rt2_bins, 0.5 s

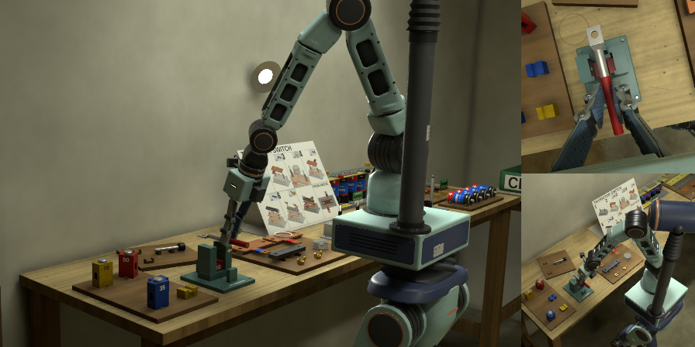R 375 204 127, 36 -1 -93, -2 -100 0, 14. Base. Camera -727 1470 581, 61 -77 -17, -78 -63 3

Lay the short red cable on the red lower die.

0 130 129 90 128 128 128 255 128 128 128
